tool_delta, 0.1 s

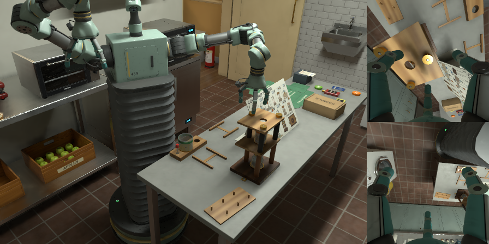R -355 394 1130, 0 100 0, 92 0 38, 142, tips 0 -82 147, 71 41 147, -71 41 147. L 316 658 1273, 0 100 0, -78 0 62, 109, tips 0 63 147, 54 -32 147, -54 -31 147. Base. Camera 1001, 0 51 86, 100 1 0

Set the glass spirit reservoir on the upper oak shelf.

R499498501 L502500500500500500501t500500500i500500500m500500500 B498504500
